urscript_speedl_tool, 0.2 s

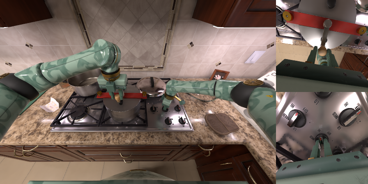R 203 562 401, -1 100 0, -51 0 -86, 13. L -102 335 303, 0 100 0, 100 0 -7, 31. Base. Head 0 45. Camera 597, 0 71 71, 100 0 0

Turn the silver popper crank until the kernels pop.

speedl(in_tool([0.000, 0.000, 0.000, 0.00, 0.00, 0.00]), a=5) # right
rq_move(255) # right
speedl(in_tool([0.017, -0.113, -0.002, 0.01, -0.03, 1.45]), a=5) # left
rq_move(183) # left
set_base([0.000, 0.000, 0.00])
set_head([0.00, 0.00])
